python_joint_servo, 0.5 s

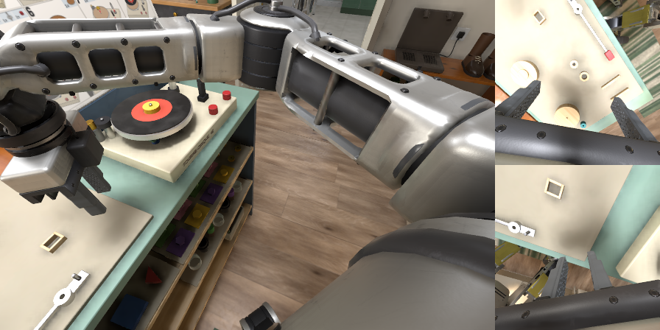R joints 90 4 -84 88 -90 98 13, 399 50 96, -1 -4 -100, 94 -33 0, 32. L joints 127 77 -102 121 113 -104 120, 324 310 199, -1 -7 -100, -96 28 -2, 110. Torso joints 318. Base. Head -32 48. Camera 107 -42 390, 57 -35 -74, -53 -85 0
right.servo_j([1.575, 0.074, -1.469, 1.529, -1.563, 1.712, 0.223])
right.gripper.move(0.032)
left.servo_j([2.210, 1.348, -1.774, 2.110, 1.971, -1.807, 2.100])
left.gripper.move(0.110)
torso.move(0.318)
base.move(0.000, 0.000, 0.000)
head.move(-0.558, 0.836)

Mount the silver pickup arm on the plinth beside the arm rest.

right.servo_j([1.545, -0.140, -1.501, 1.549, -1.598, 1.645, -0.353])
left.servo_j([2.254, 1.487, -1.710, 2.169, 1.938, -1.977, 1.807])
head.move(-0.555, 0.836)
